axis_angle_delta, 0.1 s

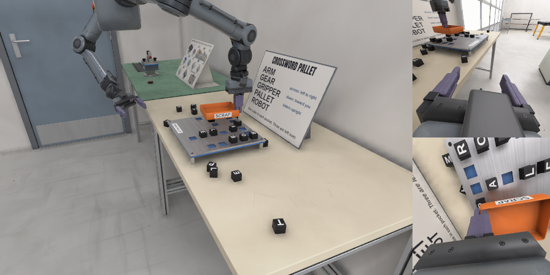R 377 -500 949, 0 -1 -100, -99 12 0, 2. L 1 -182 894, 34 -92 -18, -93 -31 -18, 94. Base. Camera -97 -1391 1324, 31 84 -45, 93 -36 -2

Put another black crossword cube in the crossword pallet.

right position: 0.1 1.0 -0.5; rotation: 0.83 0.17 -0.53 0.6; gripper: 0.0
left position: 0.0 -0.1 0.0
base: 0.0 0.0 0.0
